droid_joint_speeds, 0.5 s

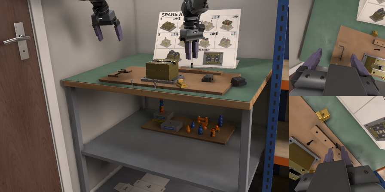R joints 9 0 -30 65 -16 -72 -16, 408 -63 82, 0 0 -100, 87 -49 0, 27. L joints -42 9 -2 120 1 -55 14, 258 270 182, 37 4 -93, 11 -99 0, 94. Torso joints 714. Base. Camera -798 -549 341, 80 50 -32, 51 -86 -6

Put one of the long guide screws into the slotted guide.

[0.06, -0.02, -0.04, -0.18, 0.04, 0.13, -0.01, 0.72, 0.00, 0.00, 0.00, 0.00, 0.00, 0.00, 0.00, 0.00, 0.000, 0.000, 0.000, 0.000]
